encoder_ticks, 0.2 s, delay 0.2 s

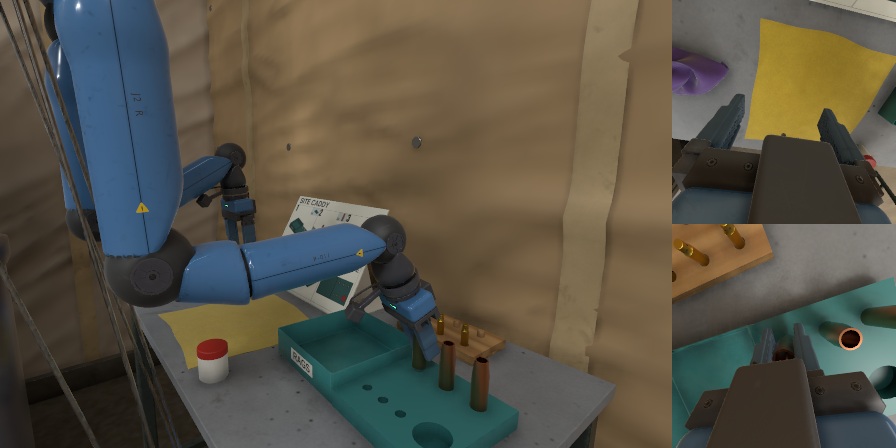R joints 12 -5 102 0 -72 0, 490 -301 72, 42 -8 -91, -20 -98 0, 25. L joints 0 -8 127 0 -114 0, 382 216 171, 9 0 -100, 0 -100 0, 94. Torso joints 773. Base. Camera -5 -685 399, 60 78 -18, 79 -61 0
2183,1989,3210,2050,1231,2047,25,2048,1958,3492,2048,750,2049,94,773,0,0,2048

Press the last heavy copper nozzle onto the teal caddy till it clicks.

2182,1994,3169,2050,1266,2048,0,2046,1963,3485,2047,750,2050,94,773,0,0,2048
